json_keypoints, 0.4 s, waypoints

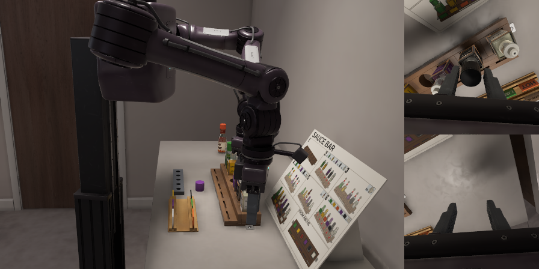R 387 -378 1057, 0 0 -100, -15 -99 0, 50. L 375 -7 1004, 0 0 -100, -43 -90 0, 41. Base. Camera 336 -1091 1432, -9 96 -27, 99 10 3
{"right": {"points": [386.9, -377.8, 1176.9, 391.8, -343.1, 1056.9, 381.4, -412.6, 1057.0]}, "left": {"points": [375.2, -6.5, 1123.6, 362.3, -34.3, 1003.7, 388.5, 20.5, 1003.5]}, "base": [0.0, 0.0, 0.000]}

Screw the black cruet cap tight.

{"right": {"points": [386.9, -377.7, 1176.7, 391.8, -343.0, 1056.7, 381.3, -412.6, 1056.8]}, "left": {"points": [374.8, -7.4, 1123.5, 388.9, -34.2, 1003.5, 360.9, 19.6, 1003.5]}}
